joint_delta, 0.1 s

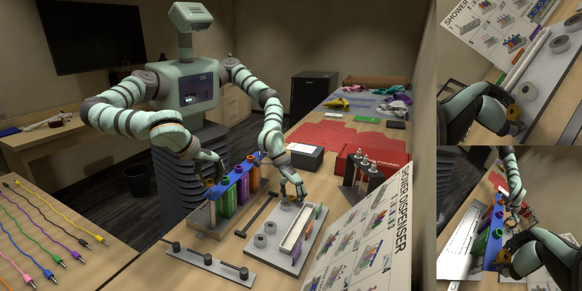R joints 66 69 -54 75 142 -83 -37, 553 -305 184, 0 1 -100, 27 96 1, 21, tips 13 21 104, 20 56 105, 5 54 106. L joints 78 11 -75 50 59 -71 91, 628 -25 29, 0 0 -100, -100 -5 0, 36, tips 13 -14 105, 20 -63 105, 5 -63 105. Torso joints 256. Base. Camera 1030 -656 544, -71 58 -40, 65 76 -6

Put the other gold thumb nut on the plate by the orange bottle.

R500500500500500500500485t501512497i499493498m500494498 L500501500501499500501492t499496500i500505500m500505500
